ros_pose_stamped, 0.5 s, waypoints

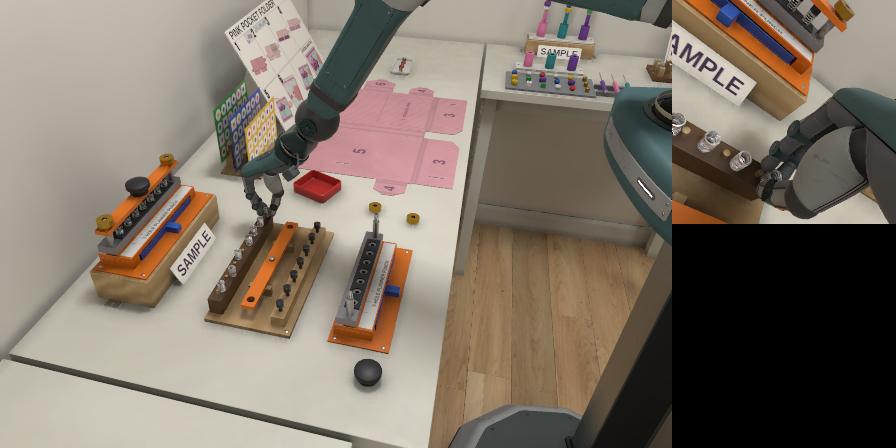R 676 -208 859, 0 0 -100, 94 -35 0, 6, tips 15 30 124, 24 50 125, 6 52 125. Base. Camera 469 657 1486, 6 -79 -60, -100 -8 0
pose: {position: {x: 0.6763, y: -0.2084, z: 0.8591}, orientation: {x: -0.821, y: -0.571, z: -0.001, w: 0.002}}
gripper: {position: 0.0064}
thumb: {thumb_x: 0.0153, thumb_y: 0.0299, thumb_z: 0.1239}
index: {index_x: 0.0236, index_y: 0.0504, index_z: 0.1249}
middle: {middle_x: 0.0062, middle_y: 0.0522, middle_z: 0.1250}
base: {forward: 0.0000, left: 0.0000, turn_left: 0.000}

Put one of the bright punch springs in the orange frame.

pose: {position: {x: 0.6723, y: -0.1980, z: 0.8795}, orientation: {x: -0.817, y: -0.577, z: 0.001, w: 0.003}}
gripper: {position: 0.0000}
thumb: {thumb_x: 0.0158, thumb_y: 0.0367, thumb_z: 0.1223}
index: {index_x: 0.0230, index_y: 0.0478, index_z: 0.1240}
middle: {middle_x: 0.0063, middle_y: 0.0478, middle_z: 0.1234}
